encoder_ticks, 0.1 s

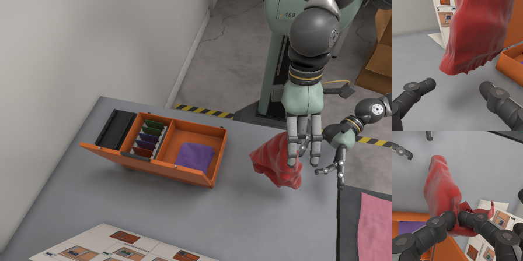R joints 131 -1 -119 59 -73 40 134, 660 0 374, 25 9 -96, 92 28 26, 0, tips 0 -11 143, 23 77 145, 0 7 145, -23 77 145. L joints 38 59 -62 124 -2 -24 154, 594 86 160, 75 -60 -27, -62 -79 1, 52, tips 0 36 145, 23 -99 132, 0 -34 147, -23 -102 129. Torso joints 670. Base. Camera 1020 -73 896, -51 -23 -83, -29 95 -9
3539,2037,694,2721,1212,2503,3574,0,0,-11,143,23,77,145,0,7,145,-23,77,145,2482,2715,1341,3454,2021,1769,3795,52,0,36,145,23,-99,132,0,-34,147,-23,-102,129,670,0,0,2048

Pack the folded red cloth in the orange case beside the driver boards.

3539,2037,694,2721,1212,2504,3574,0,0,7,135,23,77,145,0,-18,130,-23,77,145,2507,2705,1348,3399,1979,1853,3804,53,0,36,145,23,-102,129,0,-34,147,-23,-102,130,670,0,0,2048
